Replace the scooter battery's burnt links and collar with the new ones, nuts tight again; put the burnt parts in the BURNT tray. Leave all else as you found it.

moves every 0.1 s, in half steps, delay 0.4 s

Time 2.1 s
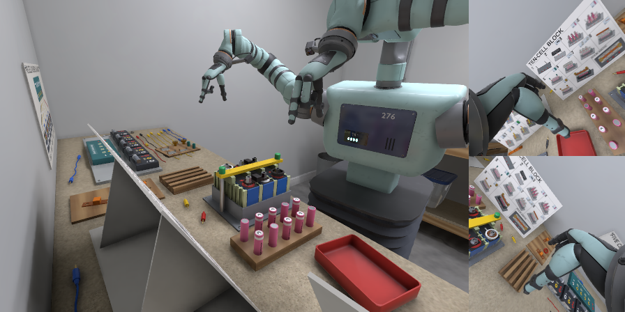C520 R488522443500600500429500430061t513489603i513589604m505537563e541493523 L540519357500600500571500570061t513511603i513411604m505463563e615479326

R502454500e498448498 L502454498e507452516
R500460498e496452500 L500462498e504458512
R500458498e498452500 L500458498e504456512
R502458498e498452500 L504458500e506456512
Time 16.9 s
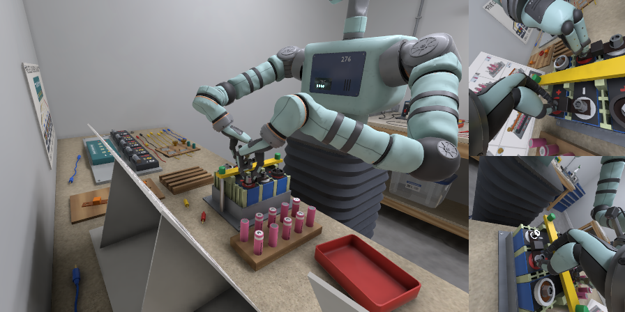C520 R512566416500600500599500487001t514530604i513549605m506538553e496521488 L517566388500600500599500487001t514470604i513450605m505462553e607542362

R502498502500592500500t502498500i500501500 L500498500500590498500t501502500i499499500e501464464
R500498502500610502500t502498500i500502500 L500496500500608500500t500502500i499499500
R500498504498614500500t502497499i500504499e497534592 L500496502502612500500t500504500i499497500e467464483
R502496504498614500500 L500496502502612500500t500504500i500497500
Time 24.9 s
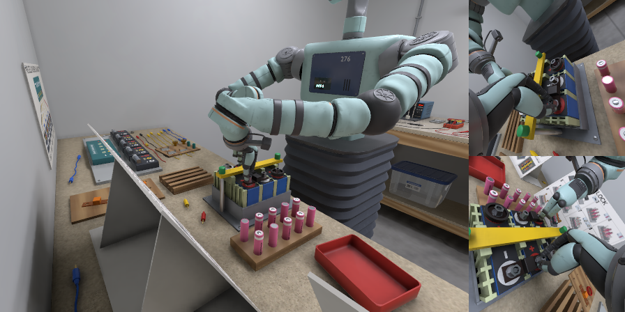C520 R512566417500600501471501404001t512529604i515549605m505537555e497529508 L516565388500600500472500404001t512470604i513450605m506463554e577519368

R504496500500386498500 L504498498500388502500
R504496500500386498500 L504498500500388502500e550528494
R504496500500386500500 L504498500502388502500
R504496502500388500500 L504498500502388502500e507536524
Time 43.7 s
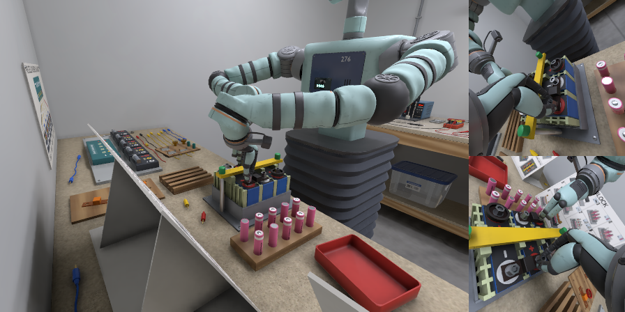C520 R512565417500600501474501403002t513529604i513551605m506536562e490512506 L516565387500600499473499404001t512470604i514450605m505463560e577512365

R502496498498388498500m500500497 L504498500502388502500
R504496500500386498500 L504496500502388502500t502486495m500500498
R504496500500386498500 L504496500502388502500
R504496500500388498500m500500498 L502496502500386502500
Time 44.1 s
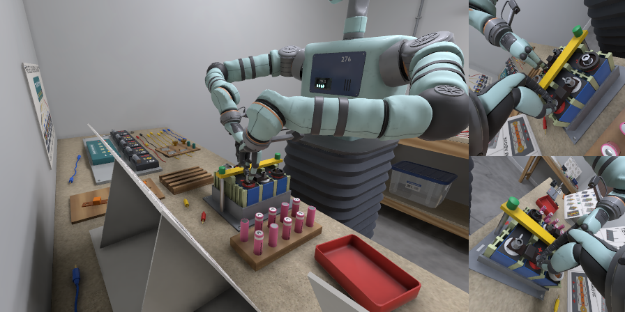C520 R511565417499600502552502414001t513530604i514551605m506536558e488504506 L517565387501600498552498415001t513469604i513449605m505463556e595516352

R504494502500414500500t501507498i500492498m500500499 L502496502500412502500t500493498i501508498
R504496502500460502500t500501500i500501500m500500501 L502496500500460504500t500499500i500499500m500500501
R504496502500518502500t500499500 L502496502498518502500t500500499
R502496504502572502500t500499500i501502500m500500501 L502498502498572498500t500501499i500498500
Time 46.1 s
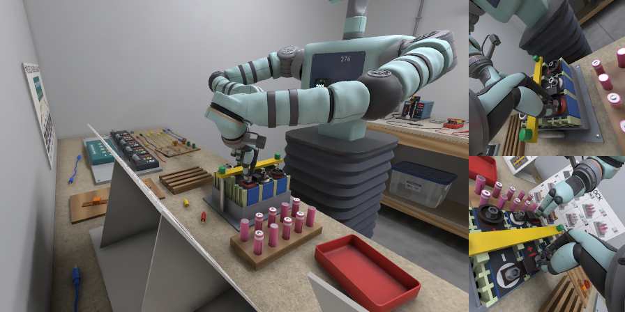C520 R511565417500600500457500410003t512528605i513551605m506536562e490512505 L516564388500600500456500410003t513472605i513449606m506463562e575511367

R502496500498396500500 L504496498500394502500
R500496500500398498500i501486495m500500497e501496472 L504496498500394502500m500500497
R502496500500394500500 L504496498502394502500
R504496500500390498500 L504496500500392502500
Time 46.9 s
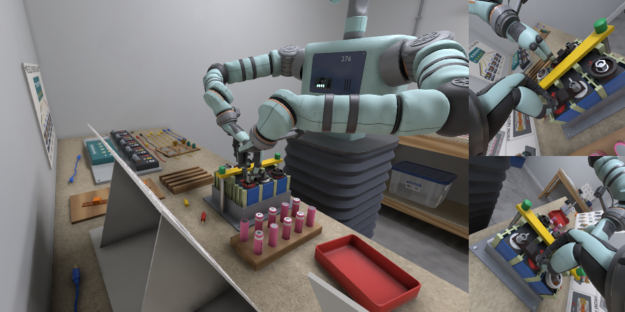C520 R511565416499600501574502432001t513530604i513551605m506536556e488505502 L517565387501600499574498432001t512469603i513449605m506463555e599513348

Rt500501500i500501500m500500501 Lt499500500i500499500m500500501
R502496504500528502500t500499500i500502500 L502496502498528500500t499500500
R500496502500580502500i500503500 L502498504498580498500t499501500i500498500
R500498502500604502500t500499499i500503500e475498583 L500498502500604500500t500502500i500498500e502476490
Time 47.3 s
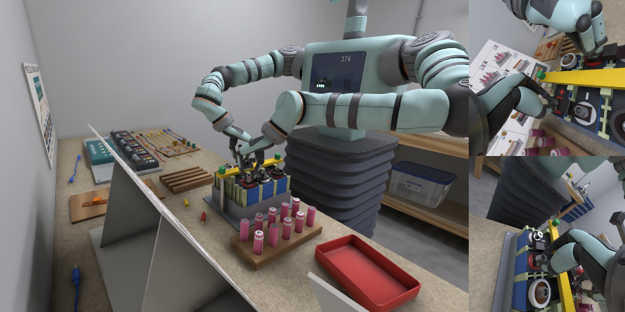C520 R512565416500600500600500506001t513530604i513550605m506537554e493508484 L517565387501600500600499505001t513470604i513449605m506463554e602513347

R500498504500608502500t500498499 L498494500502608502500t500503500i500498500
R500496504498608500500 L500494500502608502500i500498500
R502496502498608500500 L500494502502608500500
R502498502498604500500t500498501m500500503 L500494504502604500500t500501500m500500501
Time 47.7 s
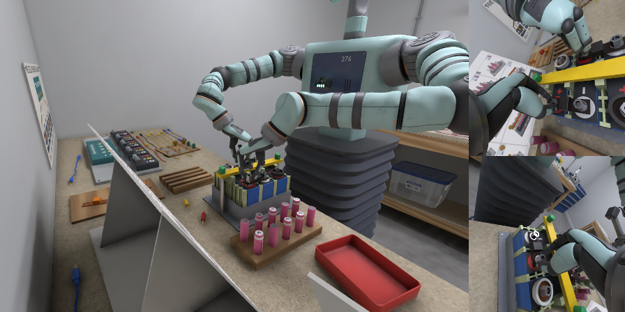C520 R512565416499600501596501473004t513528604i513553605m506537555e492508488 L517565387502600499596498473004t512471604i513446606m506463555e603512346

R506498504498596498500t500498501i500501500m500500505e499504528 L500496504502598500500t500502500i500501500m500500502
R506496504498594498500t500501501i500498500m499500507e507542520 L500498502500596500500t500498501i500505500m499501507
R500496500498604502500t500504500i500496500 L500496502498602500500t500497501i500506500
R498496498498600502500t500504500 L502496502498598500500t500496500i500507499
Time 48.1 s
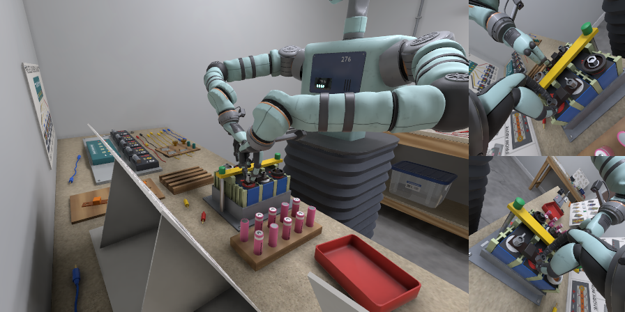C520 R511565416498600502545502411007t513526603i513554605m506537555e488503504 L517565387501600499545499411008t512474604i513444606m506463555e597512349

R500494498496560502500t500504500i500496500 L502496502498560500500t501498499i501504499
R502494498498520502500t500499500i500496500 Lt501494497i501508497
Rt501505499i501496499m500500499 L504496498498502500500t501488495i502513495m500500497
Rt501512496i502490496m500500497 Lt501485495i502515494
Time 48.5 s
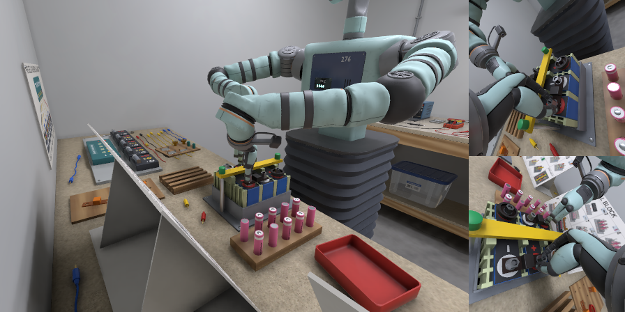C520 R512565417500600501472501404005t513527604i513553605m505536562e488508507 L516564387500600500471500404004t512472605i513447606m505464561e580511361

Rt502517494i503487494 Lt501487495
Ri502488495m500500497 Li503515494m500500497
R504496500500494500500t502516494i502487495m500500497 L504494500500494500500
R506492500500484500500 L506492500500484500500t502488496m500500497
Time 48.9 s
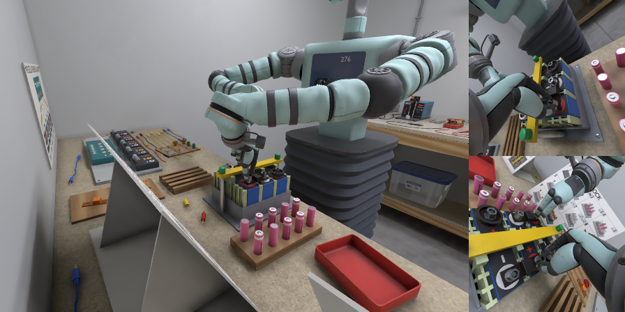C520 R511564416500600500456500410004t513527605i513549605m505536562e489511504 L516564387500600500455500411001t513470603i513449605m505464560e574510366

R506492500502454500500i501487495m500500497 L506492500500460500500
R506494500502416500500t502515495 L504492498500428500500m500500497
R506494500500398500500 L506492498500410502500
R504494500500398498500m500500498e494466492 L506492498500408502500
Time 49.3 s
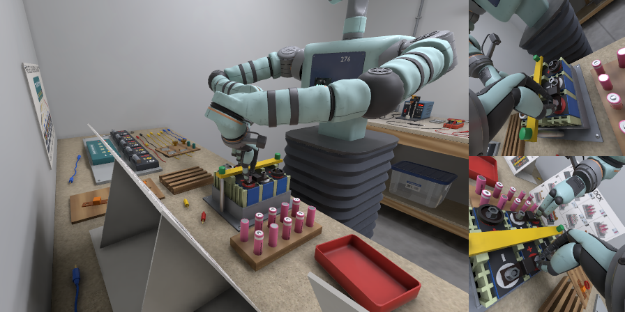C520 R511564417500600500459500409002t513529604i515549605m505537558e489511505 L516564388500600500458500409001t512470603i514450605m505464557e575510366

R502494500500398498500 L506494498500410502500t503487495m500499498
R502494500498394500500 L504494498500406502500
R504494500498390500500t501514495i503485494m500501498 L504494498502404502500
R504494500500388498500 L504494500502404502500
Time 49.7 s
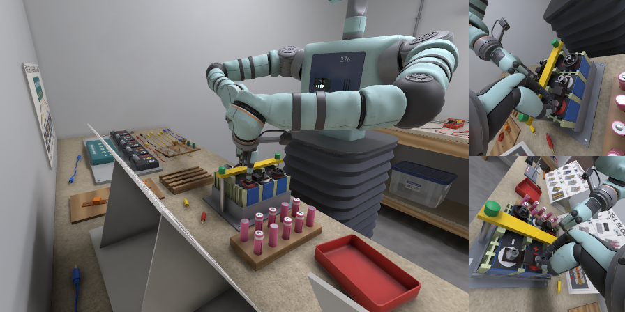C520 R512564417499600502520502402001t513529604i513550605m505537556e488504507 L516564387500600499512499401001t511470604i514450605m505464554e586512356

R504494500502388498500 L504494500500404502500
R506496500500388500500 L504494500500404502500
R504496502500410500500 L504496502500404502500
R502496502500456502500 L504496502500404502500t503488496
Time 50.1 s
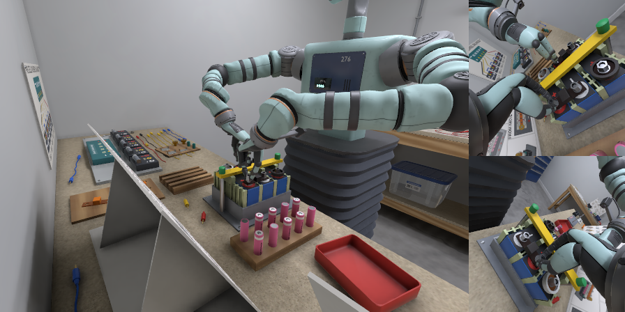C520 R512564416499600500585501448001t514530604i514550605m505537553e489506499 L517564387501600499574499433001t512469603i514449605m505463553e599511347

R502496504500488502500 L502494504500420502500
L500494506500460502500
R502498504 L500496504498490500500
hold
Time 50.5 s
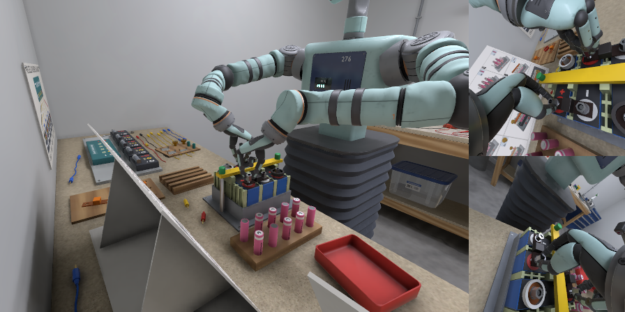C520 R512564416501600500599499517001t513530604i515550605m505538553e494507481 L517564387501600500600499500001t513469603i514449605m505463553e602509346

L502498500500500500500
hold
hold
R500498504 L500498504
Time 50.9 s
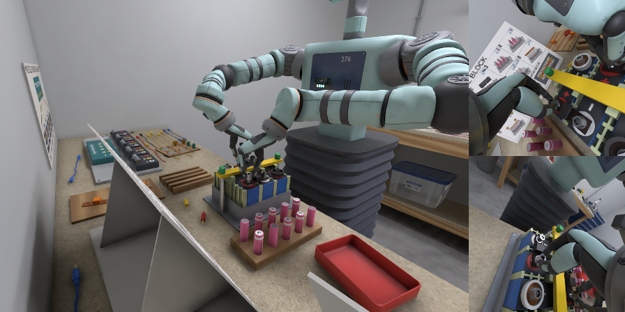C520 R512564416500600500598500519001t513530604i515550605m505538553e494507479 L517563387500600500596500527001t514470604i514450605m505463553e599512348

hold
hold
hold
R502490502 L502490502
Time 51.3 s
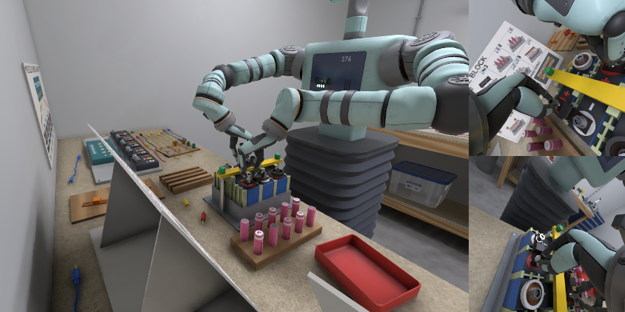C520 R512564416500600500598500519001t513530604i515550605m505538553e494507480 L517564387500600500596500527001t514470604i514450605m505463553e599512348

R502482504500502500500 L504482502500502500500
R500472512500516500500 L510472504500516500500
R499466522500534500500t503513496 L520466505500530500500
R499474532500548500500 L540474507500542500500
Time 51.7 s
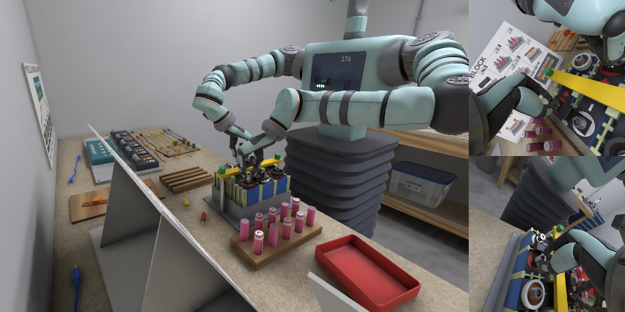C520 R512564416500600500598500519001t513530604i515550605m505538553e494507480 L517564387500600500596500527001t514470604i514450605m505463553e599512348

R499486538500556500500 L556488508500552500500
R500494544500558500500e481492585 L566494510500554500500
R498496548500558500500 L574496509500554500500
R496498550500558498500 L578498509500556498500
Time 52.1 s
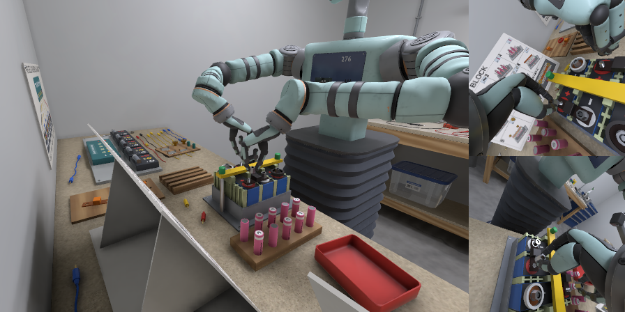C520 R512558419500600500600500501002t513529604i515550605m505538553e491504486 L520558388500600500599500511001t514470604i514450605m505463553e601509346

R498498550500558498500 L578498511502556498500
R498502548500558500500 L578498511502556498500
R498514542500556500500 L576500511500556498500
R499542534500540498500 L570506509500554498500
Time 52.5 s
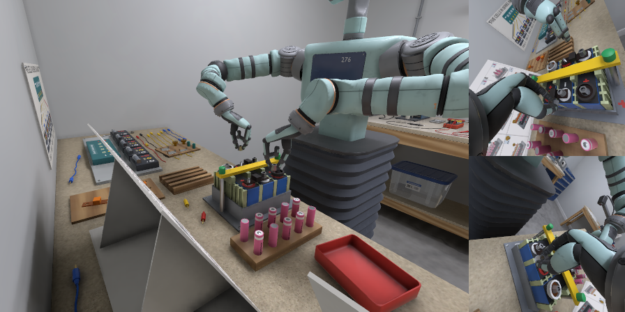C520 R511557429499600500590501457002t514529604i515549605m505538553e487502505 L535557389500600499595500470001t514470604i514450605m505463553e615505340

R499574528500522498500 L562518508502552498500
R499598516500510500500 L546550506502536498500
R500608504t503514494 L530584503502516498500
R502596502 L516602501
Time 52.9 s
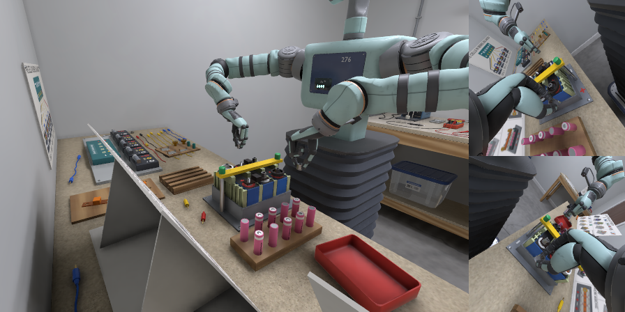C520 R510560439500600500564501423002t514529604i515549605m505538553e488499524 L552558391500600499574500433001t514470604i514450605m505463553e628499338

R502574502e512542488 L506602502
R502544502 L504586502
R502522502 L504566502
R502508502 L504540502
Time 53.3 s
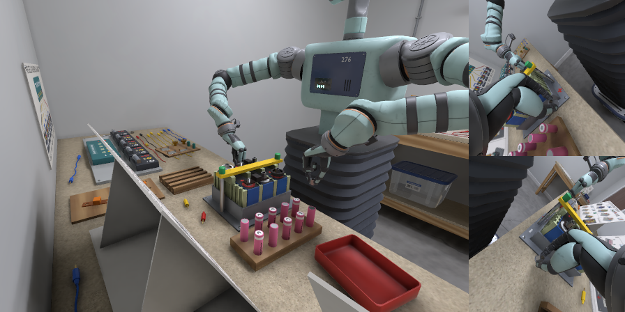C520 R510582442501600501558500419002t514529604i515549605m505538553e491511527 L560572392500600500558500419001t514470604i514450605m505463553e632504338

R500502502t501510497i501489496 L502518500
R500500500t500504499i500496499 L500508500
Rt500499500i500501500 L500504502t502490496i501511496
R502498500500502502500t500499500 Lt501496499i500504499
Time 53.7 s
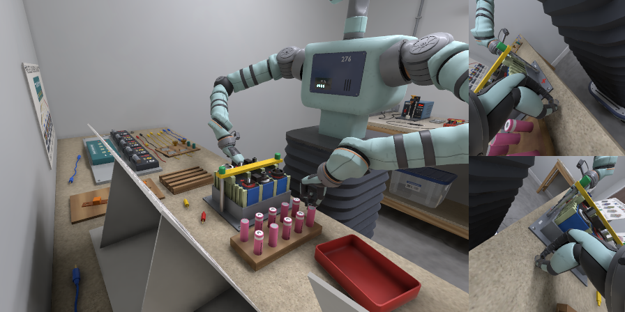C520 R510592442500600500559500419002t515529604i515549605m505538553e493518525 L561590392501600501558500419001t514470604i514450605m505463553e631516342

R502498502t500498500i500502500 Lt500501500i500499500
Rt500498500i500502500 L502498500498502502500i500499500
Rt500495500i500506500m500500501 Lt499502500i500498500
R502494500500498500500t499495500i499506500m500499505 L502496502500500500500t500502500i501498500
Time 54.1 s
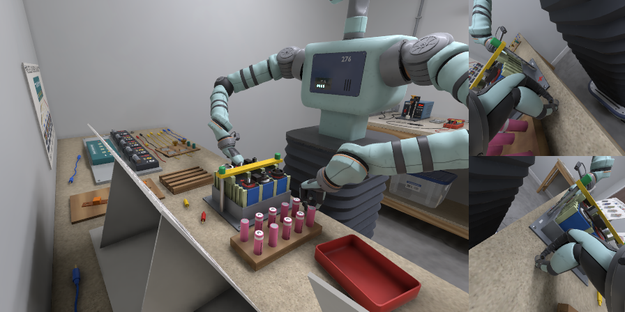C520 R510592442500600500558500419004t514528604i514551605m505538553e493518525 L561592392501600500558500419001t514470604i514450605m505463553e631518342

R502490500m500498506 Lt499506500i500495500m500500502
R500484502t499497500i499502500m500499506 L500494500500498500500t499506500m500501505
R500476502i499501500m500500505 L500490500i498496500m500500505
R502458500m500500502 L502484502m500500505
